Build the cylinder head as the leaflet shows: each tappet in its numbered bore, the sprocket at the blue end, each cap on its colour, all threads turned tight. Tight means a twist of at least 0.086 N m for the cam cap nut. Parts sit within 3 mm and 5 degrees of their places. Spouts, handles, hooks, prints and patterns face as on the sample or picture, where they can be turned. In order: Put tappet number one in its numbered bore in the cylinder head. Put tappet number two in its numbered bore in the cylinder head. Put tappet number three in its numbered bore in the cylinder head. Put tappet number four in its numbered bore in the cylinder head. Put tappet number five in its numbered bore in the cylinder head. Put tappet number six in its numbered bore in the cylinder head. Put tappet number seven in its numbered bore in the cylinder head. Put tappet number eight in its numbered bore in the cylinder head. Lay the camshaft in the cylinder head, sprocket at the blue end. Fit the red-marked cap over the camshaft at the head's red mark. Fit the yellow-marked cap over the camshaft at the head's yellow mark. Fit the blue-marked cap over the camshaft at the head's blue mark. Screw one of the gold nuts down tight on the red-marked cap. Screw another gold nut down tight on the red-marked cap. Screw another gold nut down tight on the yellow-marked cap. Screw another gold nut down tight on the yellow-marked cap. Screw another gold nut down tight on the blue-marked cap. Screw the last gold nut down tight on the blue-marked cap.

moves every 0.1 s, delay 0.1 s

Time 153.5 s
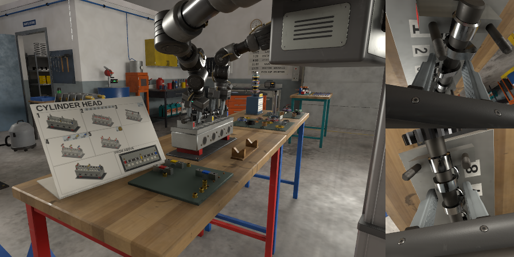C512 R531551582491599505585510448043e583459544 L499550531492586551421464549047e484471440

hold
R500499500 L501499500
R500492500 L501490499
R500485500501500500500 L501481499
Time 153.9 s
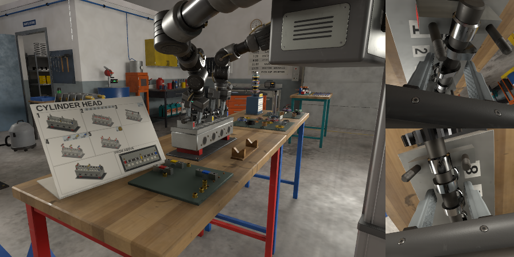C512 R532552582491599505585510448043e583459544 L499550531492586551421464549048e484471440

R500480499 L500474497499500500500
R500479498 L500471494498500500500
R499479496 L495468483496500500500
R499481493 L490467470495500499500
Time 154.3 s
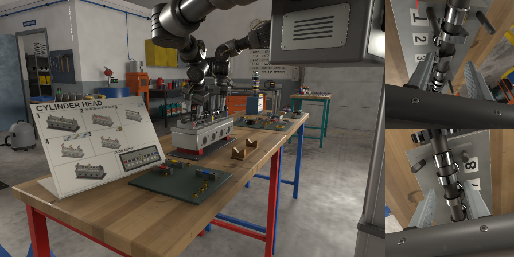C512 R531545582491599506585511448043e585454545 L500542530492586550421464549048e482466440

R497481485499500499500 L485468458493501499500
R494481477 L483470451492501499500
R492483469499500499500 L483473448492501499500
R491486464499500499500 L482475446492501499500
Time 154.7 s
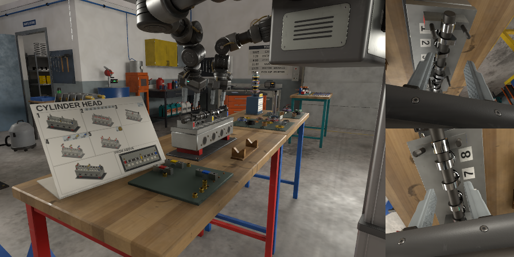C512 R530538577492600505585510448043e587450546 L495530516493590543421469552048e472457433

R491490461499500498500 L483477446492501499500
R490491459499500498500 L482477447492501499500e477461470
R489492458e492487496 L482478445491501498500e479457468
R490493457499500499500e490485495 L481479445491501498500e482455466
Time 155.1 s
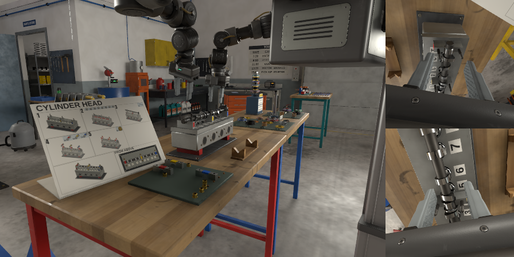C512 R527534563494600504585508448043e587447546 L488521496494594535421474556048e461447422

R490494457499500498500 L482480444491501498500e483462463
R490496456498500498500e486492492 L482480444492501499500e486462462
R490496457e484490491 L482480444492501499500e488465460
R490497457498500499500e484491490 L482481445491501499500e489469459
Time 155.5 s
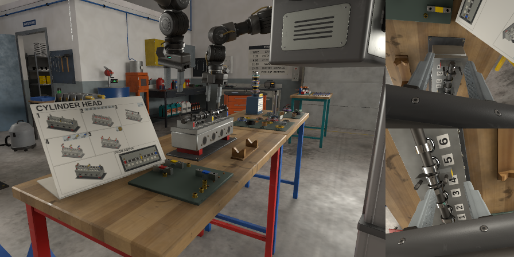C512 R523532547496600503585506448043e583442544 L481512476496597525422481559048e454432408

R490498457 L482482444491501498500e493468458
R490499458499500498500 L482482444492501498500e494472456
R490499458e478494485 L482483444492502499500e494477455
R490501458499500498500e477492484 L482486443492502499500e498478457
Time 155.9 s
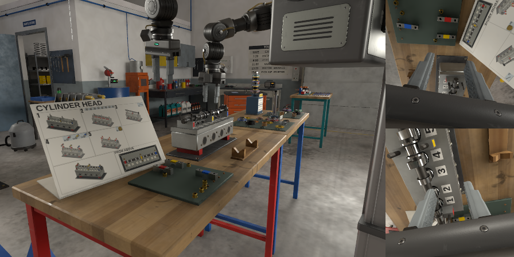C512 R519531531497600502585504448043e577440540 L474505455498599515422489562048e451420392

R491504463e480496485 L481491443491501499500e498482457
R493507469499500499500 L482495445492501498500e499488459
R495509477499500499500 L487501457493501499500e497499469
R496509483 L492505472
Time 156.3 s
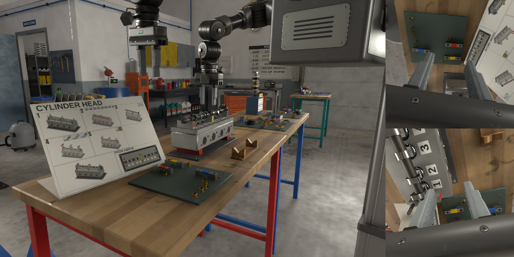C512 R515532516499600501585502448043e568438534 L467501433499600505423496564048e450413375

R497510490 L496510486497500500500
R498509494 L498511494497500500500
R500507498 L499508498
L500504499
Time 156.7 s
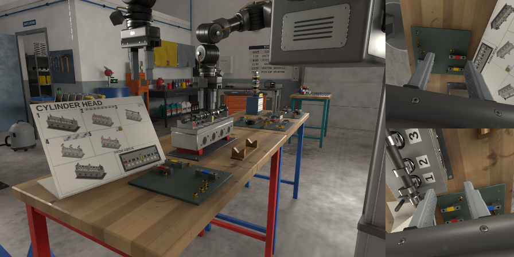C512 R514536511500600501585500448043e565441532 L464504425500600501424499564048e448415370

hold
hold
hold
B500500504
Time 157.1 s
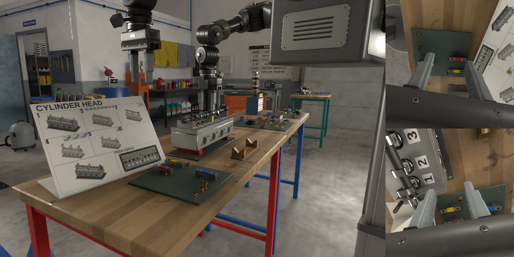C512 R514537511500600500585501448043e565442532 L464505425499600500424500565048e448416370

B500500514
B500500530
R499499498 L499500498 B500500546
R498499496 B500500560
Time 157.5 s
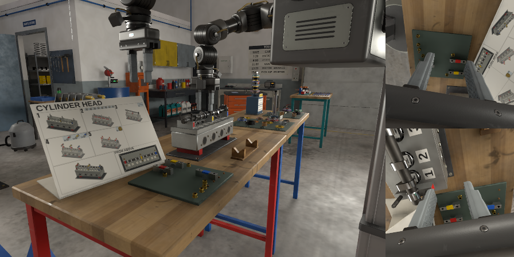C512 R510537508499600500587501451043e560442531 L464505421499600499421500562048e449416365

R497499496500499499500 B500500569
L500500497 B500500574
B500500575
B500500573
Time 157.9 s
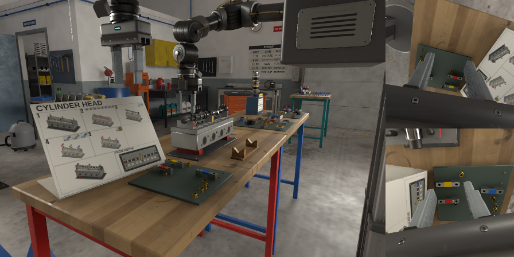C512 R490537490500600500595500469043e536442522 L462506395500600500411500546048e458416338

L501499501 B500500566
B500500556
B500500543
R501500501 B500500528
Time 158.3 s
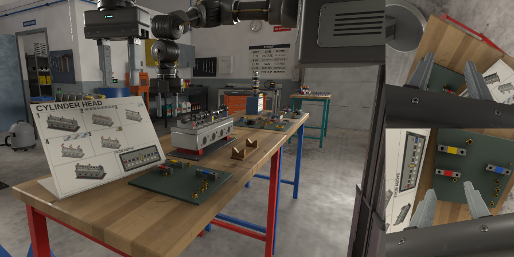C512 R475536468500600500599500488043e514442508 L465505370500600500404500528048e473416313

L500499503 B500500513
R501500504 L500499504
hold
R501500502
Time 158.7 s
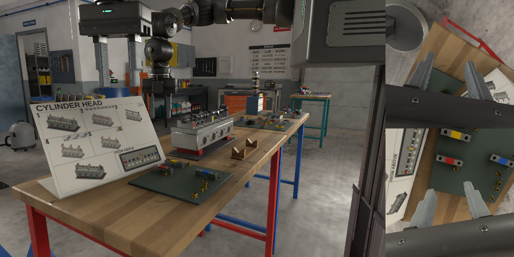C512 R472536462500600500600500493043e508442504 L467505363500600500403500523048e477416307

hold
R500500498500501500500
hold
hold
